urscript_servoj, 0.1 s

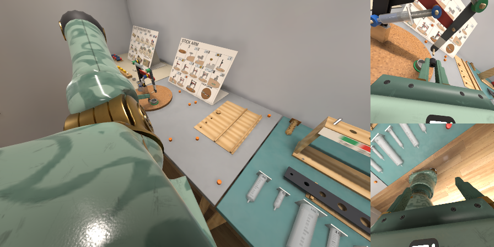R joints 126 58 -76 135 -106 131 -146, 346 -222 254, 0 0 -100, 0 -100 0, 110. L joints 26 112 -115 96 -53 -107 77, 202 684 81, 95 22 -23, 30 -86 42, 15. Torso joints 206. Base. Head 66 46. Camera 160 74 459, 28 64 -72, 91 -41 0
servoj([2.1987, 1.0154, -1.3252, 2.3492, -1.8471, 2.2845, -2.5444]) # right
rq_move(0) # right
servoj([0.4465, 1.9541, -2.0135, 1.6715, -0.9201, -1.8710, 1.3373]) # left
rq_move(221) # left
set_torso([0.206])
set_base([0.000, 0.000, 0.0000])
set_head([1.1512, 0.7999])

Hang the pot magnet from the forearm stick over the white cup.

servoj([2.1988, 1.0145, -1.3250, 2.3492, -1.8470, 2.2845, -2.5435]) # right
servoj([0.4775, 1.9381, -2.0324, 1.6532, -0.9003, -1.8985, 1.3511]) # left
rq_move(254) # left
set_base([0.000, 0.000, 0.0003])
